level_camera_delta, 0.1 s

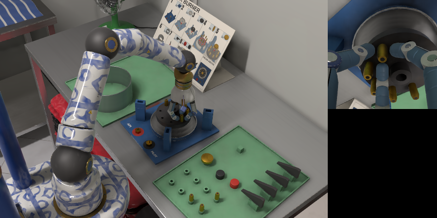R 71 1069 1101, 0 100 0, -86 0 52, 24, tips 0 -20 147, 17 10 147, -17 10 147. Base. Camera 1175, 0 69 73, 100 0 0

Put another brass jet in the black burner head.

R500479491500503500506t500498500i502501500m498501500 B500500500
